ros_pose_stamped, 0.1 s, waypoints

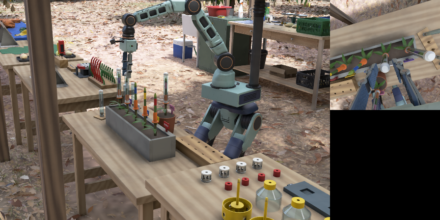R 531 -257 1040, 7 -2 -100, -26 -97 0, 44. Camera 1863 1502 1550, -64 -70 -31, -74 67 1
pose: {position: {x: 0.5315, y: -0.2571, z: 1.0395}, orientation: {x: 0.991, y: -0.129, z: 0.035, w: 0.005}}
gripper: {position: 0.0441}

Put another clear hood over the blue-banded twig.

pose: {position: {x: 0.5315, y: -0.2585, z: 1.0705}, orientation: {x: 0.991, y: -0.128, z: 0.038, w: 0.003}}
